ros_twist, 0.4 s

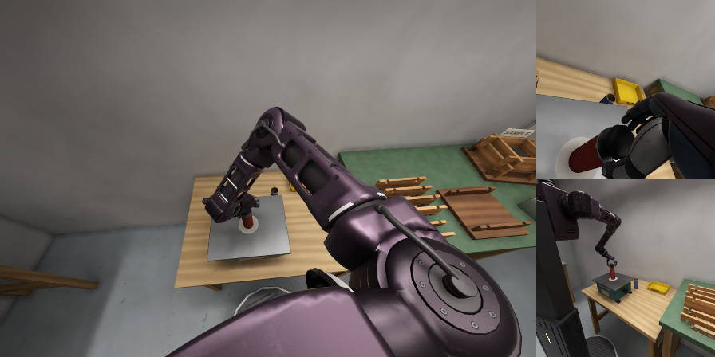R 442 -85 309, 0 0 -100, 51 -86 0, 53, tips 13 6 104, 18 71 106, 3 71 105, -11 71 103, -23 71 92. Base. Head -25 53. Camera 119 -32 929, 54 -25 -80, -42 -91 0

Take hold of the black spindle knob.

twist: {linear: {x: 0.000, y: 0.000, z: -0.001}, angular: {x: 0.02, y: 0.01, z: 1.96}}
gripper: {position: 0.050}
thumb: {thumb_x: 0.000, thumb_y: 0.002, thumb_z: 0.000}
index: {index_x: 0.000, index_y: 0.000, index_z: 0.000}
middle: {middle_x: 0.000, middle_y: 0.000, middle_z: 0.000}
ring: {ring_x: 0.000, ring_y: 0.000, ring_z: 0.000}
little: {little_x: 0.000, little_y: 0.004, little_z: 0.000}
cmd_vel: {linear: {x: 0.000, y: 0.000}, angular: {z: 0.000}}
head: {pan: 0.00, tilt: 0.00}
